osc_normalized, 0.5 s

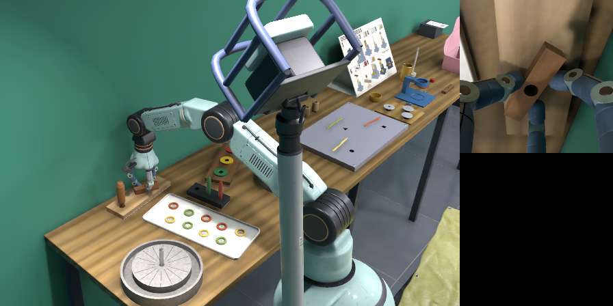R 635 68 41, 0 0 -100, 95 -32 0, 27, tips 0 -22 147, 18 11 147, -19 11 147. Base. Camera -550 981 1140, 55 -63 -54, -73 -68 4

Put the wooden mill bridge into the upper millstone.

[-0.026, -0.044, 0.300, -0.020, 0.004, -0.093, 0.88, 0.000, 0.055, -0.013, -0.047, -0.029, -0.013, 0.052, -0.030, -0.017, 0.000, 0.000, 0.000]
